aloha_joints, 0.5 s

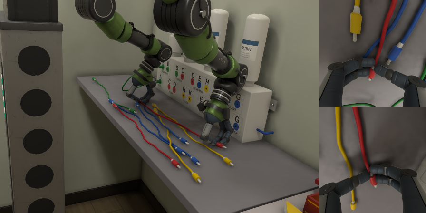R joints -22 12 52 1 -101 12, 416 -107 -1, 9 -10 -99, 98 20 7, 3, tips 0 -13 127, 12 3 129, -12 12 130. L joints 15 -1 69 -12 -104 -6, 341 330 1, 3 13 -99, -99 -9 -4, 2, tips 0 11 127, 12 -4 130, -12 -12 131. Torso joints 821. Base. Camera -191 -803 436, 46 82 -34, 89 -46 9
[0.262, -0.020, 1.210, -0.205, -1.821, -0.110, 0.01, 0.000, 0.011, 0.127, 0.012, -0.004, 0.130, -0.012, -0.012, 0.131, -0.376, 0.218, 0.914, 0.009, -1.770, 0.216, 0.02, 0.000, -0.013, 0.127, 0.012, 0.003, 0.129, -0.012, 0.012, 0.130, 0.821, 0.000, 0.000, 0.000]

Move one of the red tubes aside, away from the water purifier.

[0.254, -0.059, 1.339, -0.209, -1.915, -0.122, 0.00, 0.000, 0.005, 0.123, 0.012, 0.003, 0.126, -0.012, -0.005, 0.127, -0.382, 0.168, 1.075, 0.011, -1.882, 0.222, 0.00, 0.000, -0.006, 0.124, 0.012, -0.003, 0.127, -0.012, 0.004, 0.127, 0.821, 0.000, 0.000, 0.000]
